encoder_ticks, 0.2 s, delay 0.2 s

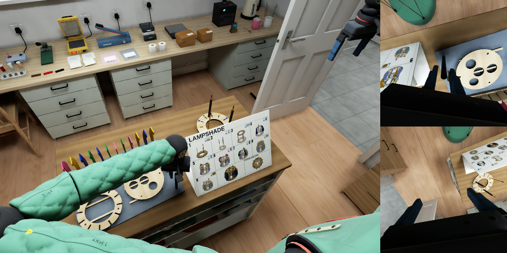R joints 144 63 -121 112 -63 98 -135, 632 -389 535, 0 0 -100, 0 100 0, 110. L joints 105 66 -123 133 82 -72 47, 541 302 127, -1 0 -100, 34 94 0, 27. Torso joints 751. Base. Camera 107 410 970, 61 -22 -76, -31 -95 3
3683,2766,667,3324,1331,3165,507,110,3248,2798,650,3567,2976,1225,2586,27,751,0,0,2048

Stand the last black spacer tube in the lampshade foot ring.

3683,2767,667,3325,1331,3165,507,110,3240,2796,646,3564,2966,1233,2588,27,751,0,0,2048
